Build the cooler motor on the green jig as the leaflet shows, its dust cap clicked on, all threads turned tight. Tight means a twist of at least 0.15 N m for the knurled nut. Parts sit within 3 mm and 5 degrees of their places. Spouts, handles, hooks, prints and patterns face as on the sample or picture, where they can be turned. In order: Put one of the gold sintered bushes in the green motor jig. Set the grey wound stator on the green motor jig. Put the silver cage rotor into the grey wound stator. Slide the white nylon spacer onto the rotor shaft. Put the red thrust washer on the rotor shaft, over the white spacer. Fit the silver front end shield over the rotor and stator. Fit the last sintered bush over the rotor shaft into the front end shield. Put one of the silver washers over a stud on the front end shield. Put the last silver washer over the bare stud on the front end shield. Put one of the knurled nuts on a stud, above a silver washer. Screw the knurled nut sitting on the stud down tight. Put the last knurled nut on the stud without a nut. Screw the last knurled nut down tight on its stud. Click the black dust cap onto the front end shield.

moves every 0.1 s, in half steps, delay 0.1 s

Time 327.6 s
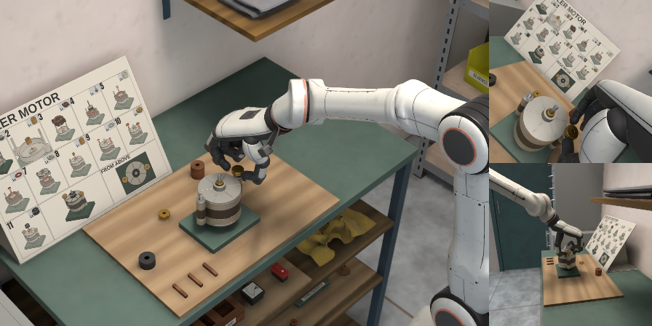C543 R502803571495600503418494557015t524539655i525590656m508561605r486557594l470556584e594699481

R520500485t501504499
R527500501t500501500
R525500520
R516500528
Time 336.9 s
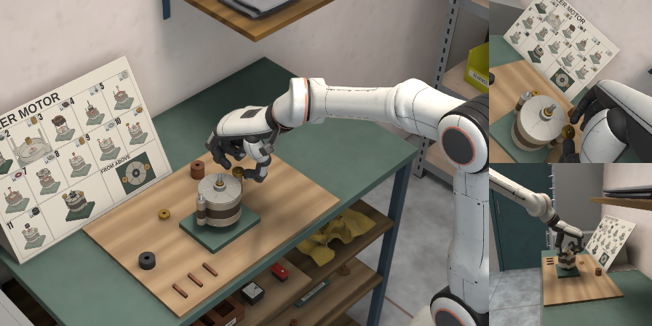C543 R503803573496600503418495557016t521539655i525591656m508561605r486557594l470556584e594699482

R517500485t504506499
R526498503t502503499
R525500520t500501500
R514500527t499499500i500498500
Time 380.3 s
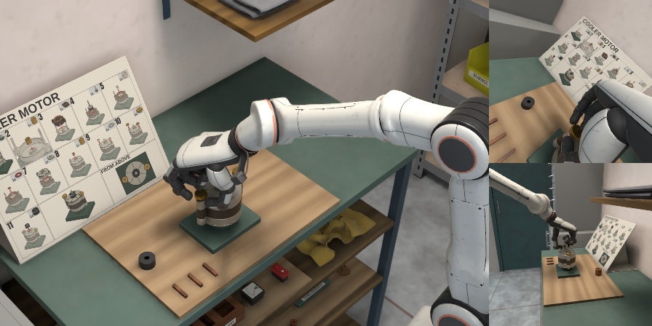C543 R483803550495600502409494541013t525542655i525590656m509562605r486557593l469556584e591699479

R518498529t499500500i500499500
R505500529t499500500
R489500524t496500500i500496499
R481500511t492501500
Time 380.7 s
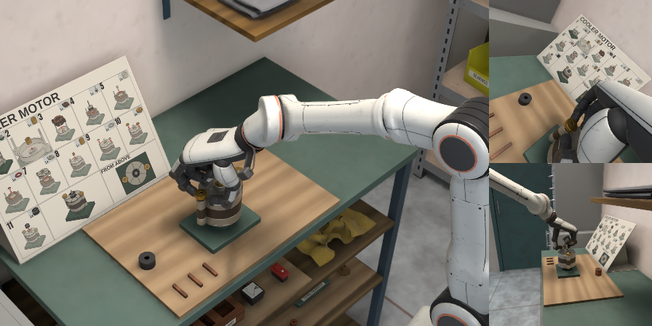C543 R486803553495600502409494541014t530542655i525592657m509562605r486557593l469556584e591699480

R478500495i500499500
R488500483t491504499
R499500476t493506498i500501500
R512500482t496506498
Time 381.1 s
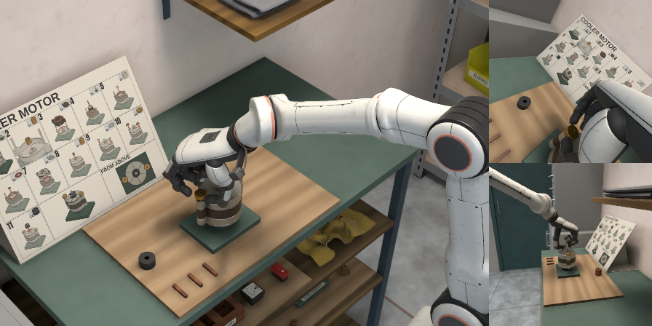C543 R482803552495600502409495541016t523539656i525590657m509562605r486557593l469556584e590699480

R524498496t500505498
R526498513t503500500
R517498526t504498501i500499500
R503500528i500496499
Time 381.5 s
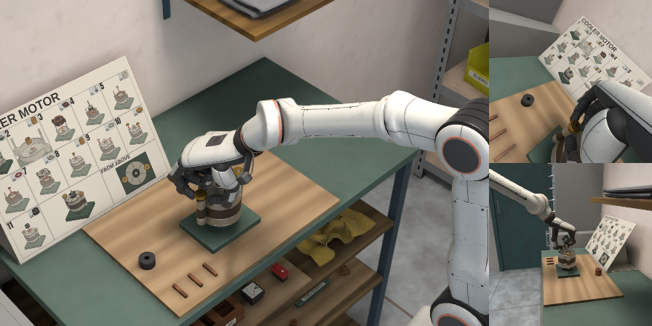C543 R486803551494600503409494541012t521545654i524594657m509562605r486557593l469556584e592698478

R488500521t502498501i500496499
R478500503i500499500
R477500484
R487500472
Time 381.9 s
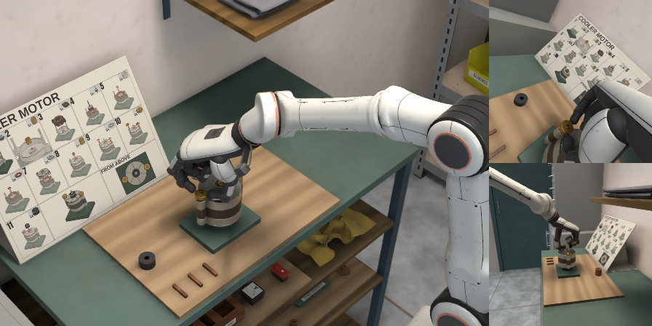C543 R484803555495600502409495541013t524542654i525590657m509562605r486557593l469556584e590699481

R499502466
R511502476t505504500
R524500496t502503500
R524498514t500501500
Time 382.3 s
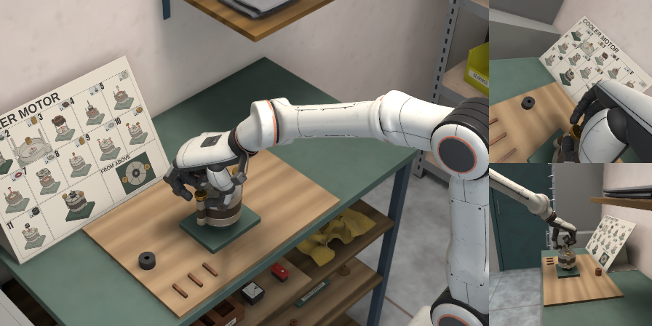C543 R483803550495600502409494541013t525542655i525591657m509562605r486557593l469556584e591699479

R516498528
R503500528
R489500524t496500499i500496498
R480500512t493501499
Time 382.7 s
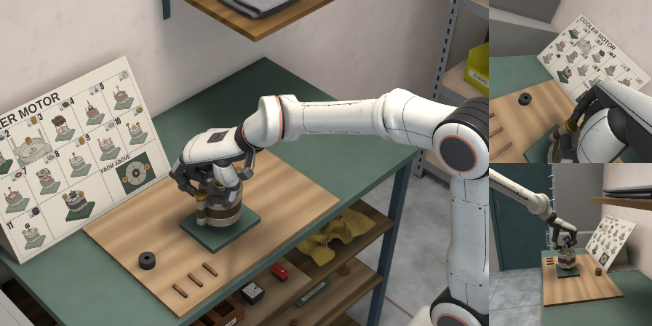C543 R486803553495600502409494541014t530542655i524592657m509562605r486557593l469556584e591699479

R478500495t491504499i500499500
R488500483t491505499
R500500474t493507498
R512498482
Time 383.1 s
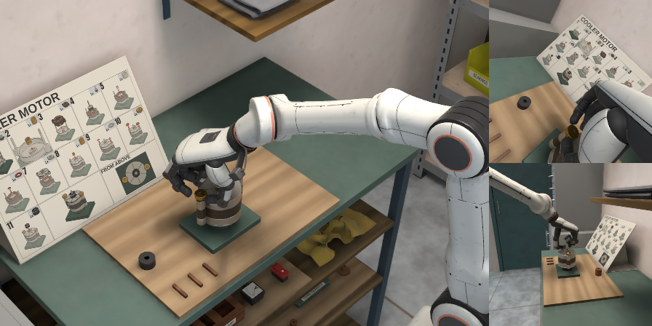C543 R482803552495600502409495541016t523539655i525590657m509562605r486557593l469556584e590699480

R524498496t500505499
R524498514t503500501
R518498529t504498501
R505500529
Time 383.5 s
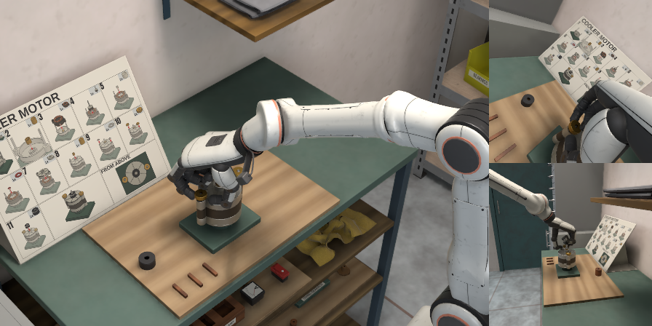C543 R486803551494600503409494541011t521545654i524593658m509562605r486557593l469556584e592698478

R488500521t502498500i501497498
R478500503t501498500i500499499
R475500483
R485500470t501500501
